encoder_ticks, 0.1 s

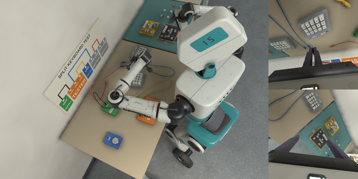R joints 84 55 -59 117 -103 103 -8, 488 -261 980, 41 -2 -91, 81 -45 37, 128. L joints 93 32 -90 112 -124 92 -84, 548 130 908, 59 13 -80, -26 96 -4, 8. Torso joints 272. Base. Camera -163 544 2017, 43 -25 -87, -69 -71 -14
3005,2678,1378,3374,876,3223,1957,128,3108,2412,1020,3322,634,3089,1087,8,272,0,0,2048

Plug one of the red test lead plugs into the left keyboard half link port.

3005,2679,1378,3375,876,3223,1957,128,3083,2394,984,3335,587,3072,1082,0,272,0,0,2048
